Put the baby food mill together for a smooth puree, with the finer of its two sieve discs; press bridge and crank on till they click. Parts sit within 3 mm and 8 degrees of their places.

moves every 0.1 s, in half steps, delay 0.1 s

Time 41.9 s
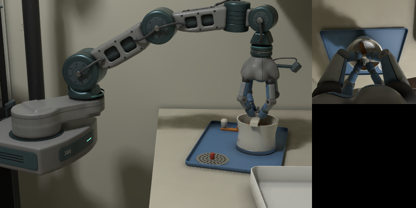C517 R571608601499600500410499456022t500478657i522500658m500519656r481500660e502550618

R503502501
R503506501
R501508502
R500512500
R501516502
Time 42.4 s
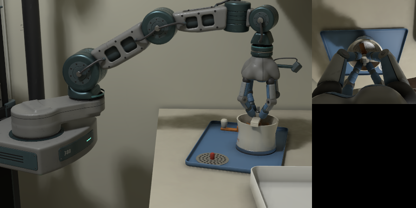C517 R571608601499600500410499456022t500478657i522500658m500519656r481500660e502550618

R499518503
R500500500500500500500
hold
R501504502498500501500
hold
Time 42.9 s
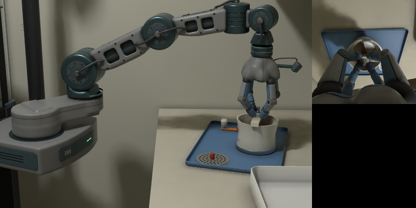C517 R571608601500600501410500456022t500478657i522500658m500519656r481500660e502554618

hold
hold
hold
R499500503498500501500
R499498503
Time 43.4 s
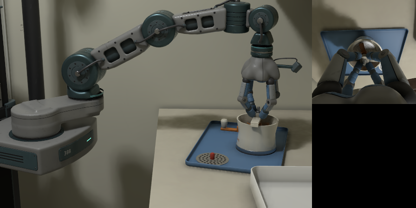C517 R571608601500600500410500456022t500478657i522500658m500519656r481500660e502552618

hold
hold
R499504498
R500508500
R500512500
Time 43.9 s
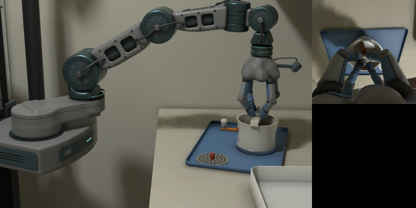C517 R571608601500600499410499456022t500478657i522500658m500519656r481500660e502549618

R500514500
R499518503
R500500500
hold
hold
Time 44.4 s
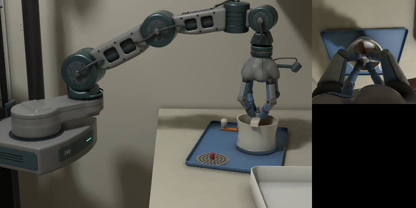C517 R571608601500600500410500456022t500478657i522500658m500519656r481500660e502552618

hold
hold
hold
R502502499501500497500
R501504497503500494500
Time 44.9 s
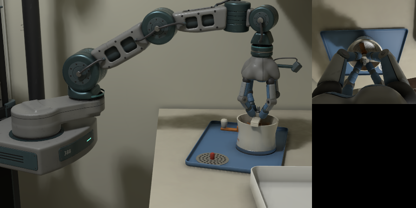C517 R571608601500600500410500456022t500478657i522500658m500519656r481500660e502550618

R496506500505500493500
R496510500503500494500
R498510501
R498514501
R500516500
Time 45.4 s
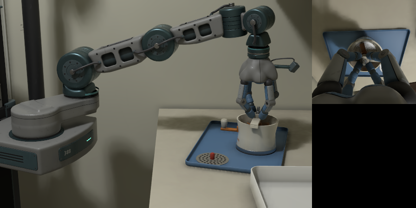C517 R571608601504600503410505456022t500478657i522500658m500519656r481500659e502562620

R500500500
hold
hold
hold
hold
